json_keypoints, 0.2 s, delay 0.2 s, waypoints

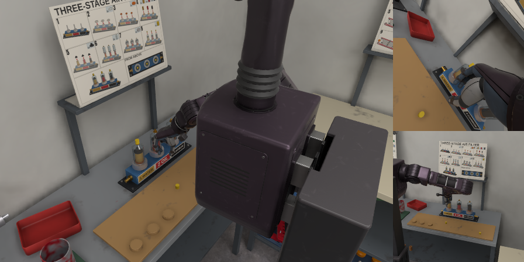R 432 -249 170, 0 0 -100, 97 24 0, 26, tips 13 20 105, 20 59 106, 5 59 105, -8 34 55, -18 33 50. Base. Camera -91 410 852, 42 -70 -58, -85 -53 2
{"arm": {"points": [431.6, -248.4, 289.8, 409.5, -254.4, 169.8, 454.2, -243.2, 169.9], "thumb": [12.7, 20.0, 105.0], "index": [20.3, 58.6, 105.7], "middle": [5.4, 58.7, 105.1], "ring": [-8.1, 33.9, 55.4], "little": [-17.9, 33.2, 50.1]}, "base": [0.0, 0.0, 0.000]}

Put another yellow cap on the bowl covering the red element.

{"arm": {"points": [390.0, -254.4, 207.3, 367.3, -257.9, 87.3, 412.6, -249.5, 87.4], "thumb": [12.5, 20.0, 105.0], "index": [20.3, 59.4, 105.7], "middle": [5.4, 58.5, 105.3], "little": [-17.4, 33.0, 49.9]}}
